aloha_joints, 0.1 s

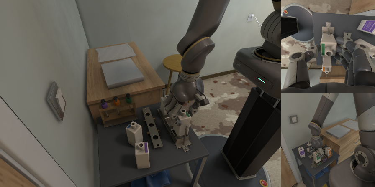R joints 10 24 24 133 -30 29 18, 441 86 1007, 3 1 -100, 99 14 3, 44, tips 0 -33 175, 30 32 177, 0 34 178, -30 32 177. Torso joints 893. Base. Camera 636 487 1461, -6 -78 -62, -99 13 -7
[0.173, 0.413, 0.427, 2.323, -0.524, 0.509, 0.312, 0.29, 0.000, -0.033, 0.175, 0.030, 0.032, 0.177, 0.000, 0.034, 0.178, -0.030, 0.032, 0.177, 0.893, 0.000, 0.000, 0.000]

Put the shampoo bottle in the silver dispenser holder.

[0.166, 0.414, 0.421, 2.326, -0.528, 0.500, 0.321, 0.19, 0.000, -0.010, 0.167, 0.030, 0.020, 0.174, 0.000, 0.018, 0.174, -0.030, 0.019, 0.174, 0.893, 0.000, 0.000, 0.000]
